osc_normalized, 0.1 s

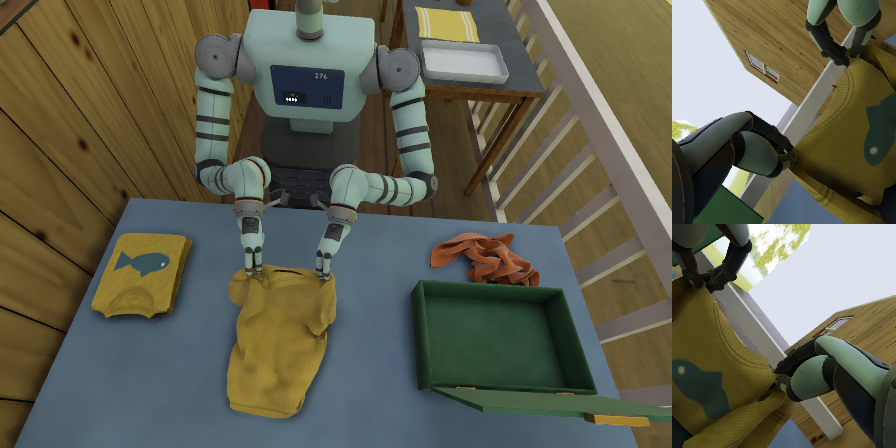R 579 -70 1021, 49 1 -87, 86 15 49, 0, tips 12 41 101, 18 45 104, 3 49 104. L 578 82 1020, 49 0 -87, -84 25 -48, 0, tips 14 -37 103, 17 -49 105, 4 -45 104. Base. Camera 875 85 1697, -53 2 -85, -5 100 5

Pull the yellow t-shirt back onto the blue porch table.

[-0.065, -0.001, -0.069, -0.001, 0.041, 0.000, 1.00, 0.000, 0.000, 0.000, 0.000, 0.000, 0.000, 0.000, 0.000, 0.000, -0.065, 0.001, -0.071, 0.006, 0.041, 0.000, 1.00, 0.000, 0.000, 0.000, 0.000, 0.000, 0.000, 0.000, 0.000, 0.000, 0.000, 0.000, 0.000]
